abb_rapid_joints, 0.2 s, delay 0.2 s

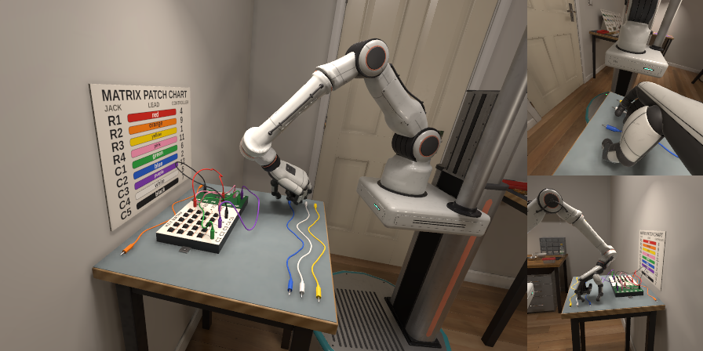R joints -14 42 95 -155 -105 63, 480 15 27, -3 -43 -90, -100 6 0, 38, tips 22 25 172, 22 105 167, 9 62 106, -14 57 94, -30 55 85. Torso joints 516. Base. Camera 587 861 413, 0 -94 -34, -100 -3 9
MoveAbsJ [-13.6,41.6,94.6,-155.4,-105.4,63.1], vmax, fine, tool0;
g_MoveTo 37.6;
Set_thumb [22.2,24.8,171.7];
Set_index [22.1,105.0,167.0];
Set_middle [8.8,62.3,105.7];
Set_ring [-14.1,57.1,93.6];
Set_little [-30.2,55.2,84.7];
Set_torso [516.2];
Set_base [0.0,0.0,0.0];

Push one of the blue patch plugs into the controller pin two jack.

MoveAbsJ [-15.4,43.8,94.7,-158.4,-104.3,65.4], vmax, fine, tool0;
g_MoveTo 19.3;
Set_thumb [23.8,37.5,154.2];
Set_index [24.6,88.6,156.6];
Set_middle [8.8,62.4,105.7];
Set_ring [-14.2,57.1,93.6];
Set_little [-29.8,55.1,84.7];
